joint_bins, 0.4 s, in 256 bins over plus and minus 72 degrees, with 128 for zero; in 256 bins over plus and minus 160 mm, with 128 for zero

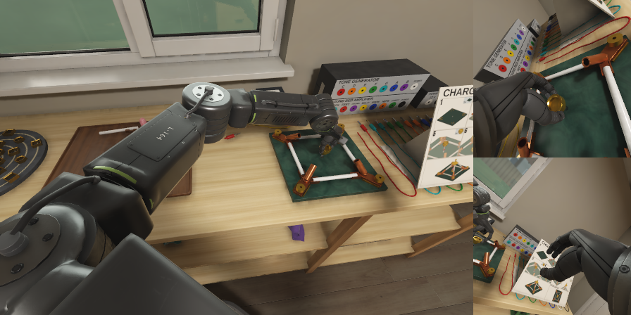R joints 91 92 -87 126 64 -19 30, 512 -290 291, 58 27 -76, 69 32 64, 28, tips 13 19 105, 20 59 105, 5 60 105, -8 34 55, -18 33 50. L joints 85 17 -100 62 70 -45 36, 680 45 66, 0 0 -100, -94 34 0, 31, tips 13 -17 104, 20 -60 105, 5 -62 105, -8 -35 47, -18 -35 43. Torso joints 661. Base. Head 32 48. Camera 121 40 550, 57 36 -74, 53 -85 0

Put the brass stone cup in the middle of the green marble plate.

128 128 128 128 128 128 128 89 128 128 128 128 128 128 128 128 128 128 128 128 128 128 128 127 128 128 127 128 128 128 51 128 128 128 128 128 128 128 128 128 128 128 128 128 128 128 128 128 128 128 128 128
